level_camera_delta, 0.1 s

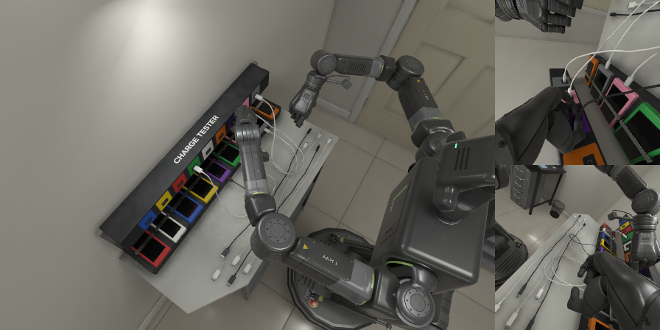R 197 888 663, 0 100 0, -56 -1 -83, 11, tips 18 28 107, 18 65 108, 6 43 74, -10 40 66, -21 40 59. L -51 862 636, -58 71 40, -58 -1 -82, 4, tips 17 -34 107, 19 -60 109, 7 -45 62, -10 -43 56, -22 -41 51. Base. Camera 1049, -1 88 48, 100 1 0

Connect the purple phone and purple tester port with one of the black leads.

R500500500500500500501t500500500i500501500m500501499r500500500l500500500 L499500501500500500496t501500500i500501500m500501501r500500500l501500501 B500500500
